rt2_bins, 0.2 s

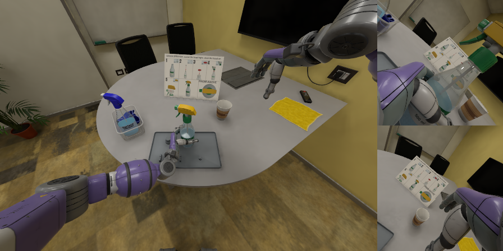R 530 -236 376, 17 1 -98, 98 8 17, 84, tips 15 -3 124, 21 96 126, 4 96 126, -13 97 121. L 559 -4 83, 57 -81 -13, -82 -58 -2, 96, tips 16 12 123, 21 -105 124, 3 -106 125, -13 -106 121. Base. Head 0 48. Camera 154 0 589, 67 0 -74, 0 -100 0

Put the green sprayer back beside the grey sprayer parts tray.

0 128 128 128 128 128 128 31 128 128 128 128 128 128 128 128 128 128 128 128 121 138 130 128 128 128 0 128 128 128 128 128 128 128 128 128 128 128 128 128 128 128 128 128
